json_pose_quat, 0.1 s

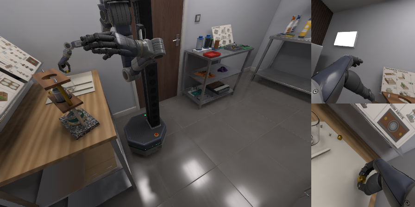R 574 -410 949, 0 0 -100, 98 21 0, 18, tips 15 29 124, 23 62 125, 6 62 125, -10 42 56, -22 41 51. L 240 476 1281, 92 -28 -26, -38 -63 -67, 96, tips 15 12 123, 21 -106 124, 4 -106 125, -13 -107 122, -28 -104 102. Base. Camera 234 972 1385, -30 -72 -62, -91 42 -5
{"right": {"position": [0.574, -0.410, 0.949], "rotation": [0.000, -0.630, -0.776, 0.002], "gripper": 0.018, "thumb": [0.015, 0.029, 0.124], "index": [0.023, 0.062, 0.125], "middle": [0.006, 0.062, 0.125], "ring": [-0.010, 0.042, 0.056], "little": [-0.022, 0.041, 0.051]}, "left": {"position": [0.240, 0.476, 1.281], "rotation": [0.144, -0.682, 0.404, -0.592], "gripper": 0.096, "thumb": [0.015, 0.012, 0.123], "index": [0.021, -0.106, 0.124], "middle": [0.004, -0.106, 0.125], "ring": [-0.013, -0.107, 0.122], "little": [-0.028, -0.104, 0.102]}, "base": [0.000, 0.000, 0.000]}

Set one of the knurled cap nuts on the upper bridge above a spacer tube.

{"right": {"position": [0.571, -0.399, 0.958], "gripper": 0.003, "thumb": [0.016, 0.045, 0.119], "index": [0.022, 0.053, 0.122], "middle": [0.006, 0.054, 0.122], "ring": [-0.011, 0.042, 0.057], "little": [-0.021, 0.041, 0.051]}}
